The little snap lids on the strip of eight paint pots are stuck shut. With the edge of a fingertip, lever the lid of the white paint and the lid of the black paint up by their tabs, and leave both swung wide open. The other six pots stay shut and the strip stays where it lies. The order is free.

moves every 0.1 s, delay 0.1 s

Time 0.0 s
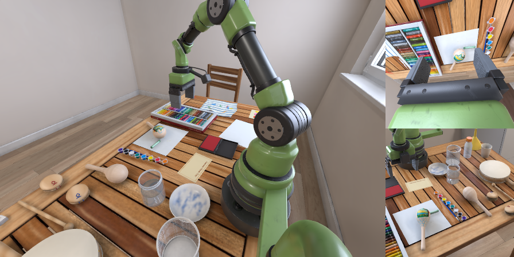C533 R489560386500600500455500411094

hold
R497501499500497501500
R491502496501492502500
R482504492503484503500
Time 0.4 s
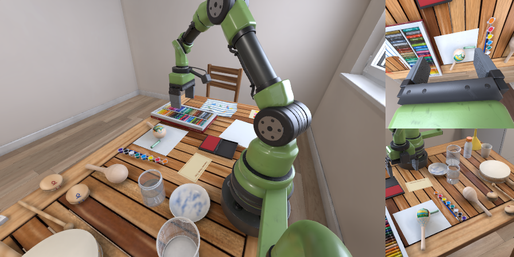C533 R488560386499600500456500410094

R472506488505475505500
R463508484506467507500
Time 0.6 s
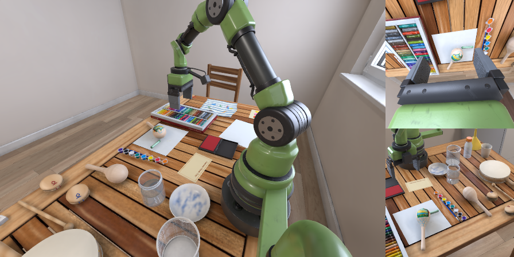C533 R485561384498600502465501406094

R457510482507462509500
R453511480509460509500
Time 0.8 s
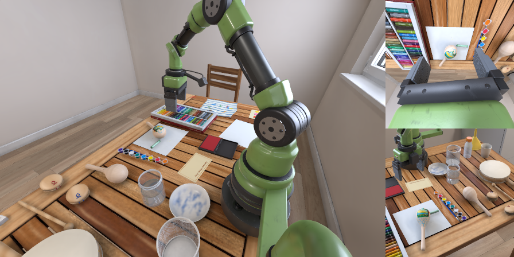C533 R479562382493600504484503401094

R450512479511459509500
R449513478512459510500
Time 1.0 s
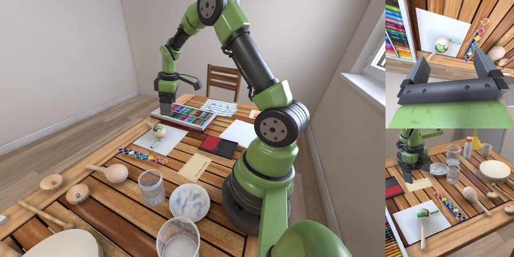C533 R471564378486599507507508401094

R448515478513459510500
R448516478514459510500
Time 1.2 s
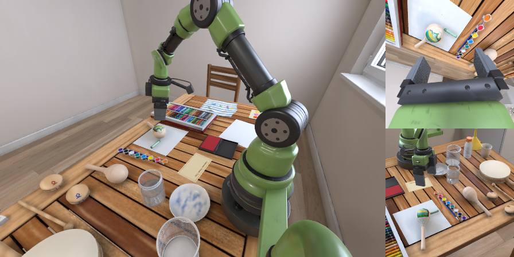C533 R462566375479597510530516406094

R447518478516460510500
R445521477518461509500
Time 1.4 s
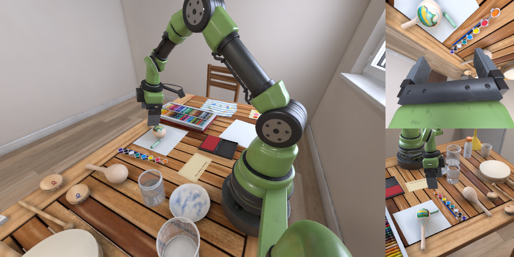C533 R454569371471595512550525417094

R444524477520462510500
R444529477520464509500
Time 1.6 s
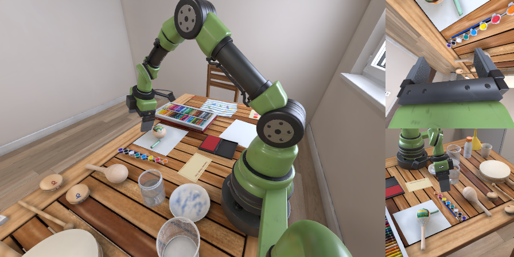C533 R445573367464592514565536433094

R445535478518468509500
R452538482515475507500
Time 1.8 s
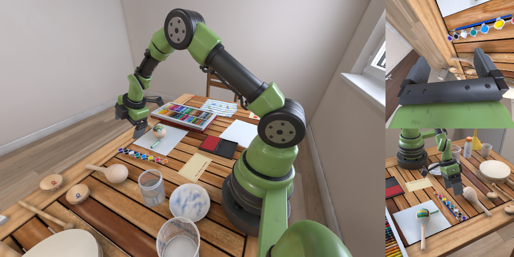C533 R435578363456588516575546453094

R463539487511482505500
R475534492507489503500
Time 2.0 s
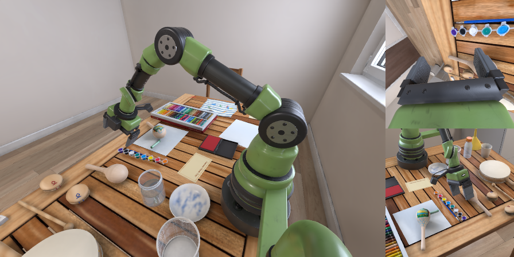C533 R427584360450585517579553468094

R485528496
R492519498
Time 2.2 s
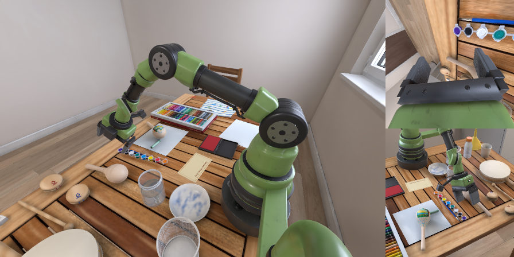C533 R423590359448584517580555475094

R497510500500499500500
hold
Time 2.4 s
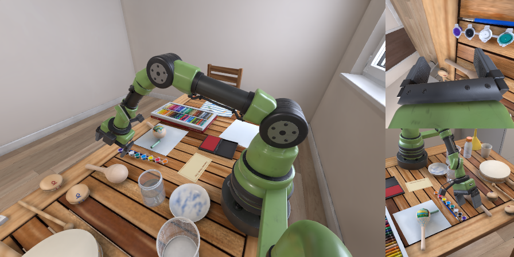C533 R422593359447583517580555476094

hold
R500500500
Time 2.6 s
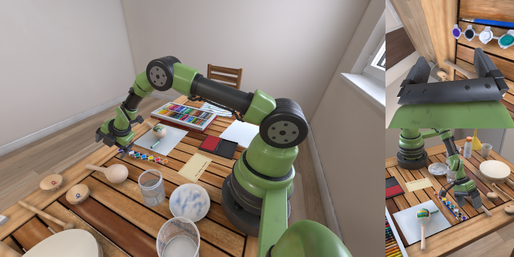C533 R422594359447583517580555477094

hold
R500501500
R499504501
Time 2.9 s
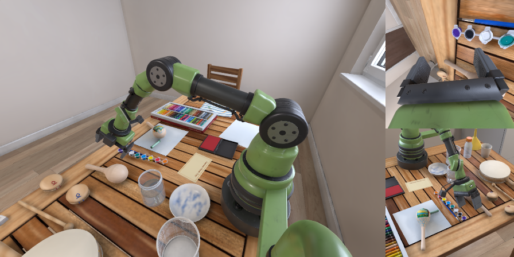C533 R422594359448584516580555477094

R498507502
R497508503
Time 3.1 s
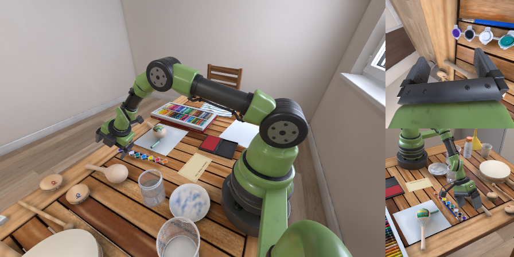C533 R422595359447583516580555477094

R496509503501501501500
R496508503
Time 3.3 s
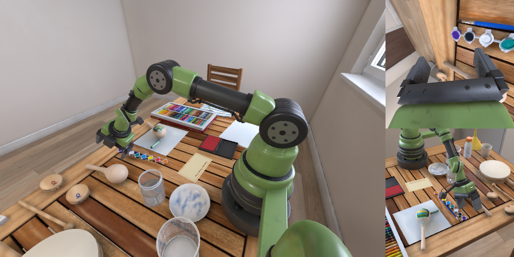C533 R421596360447583517580555477094

R496508504502502501500
R496506504503503502500
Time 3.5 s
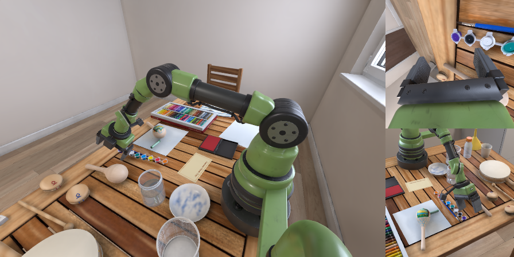C533 R421597360447583518579556476094

R497504503504504504500
R497501501504503506500
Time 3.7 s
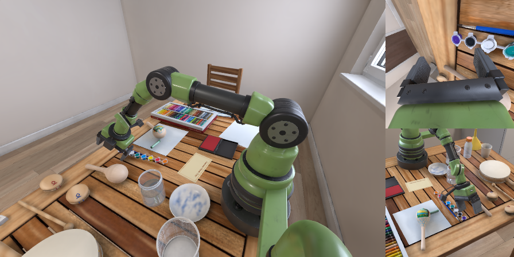C533 R420598361446582521578558476094

R499500500504500507500
R500498500503498508500
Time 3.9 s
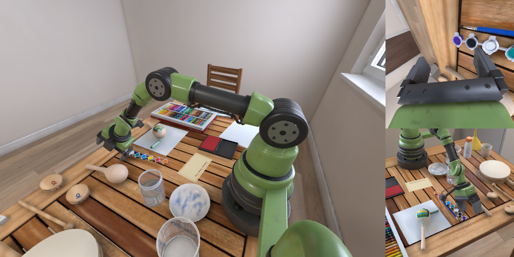C533 R420598361443579523575561476094

R501497499502496509500
R502497498500494509500
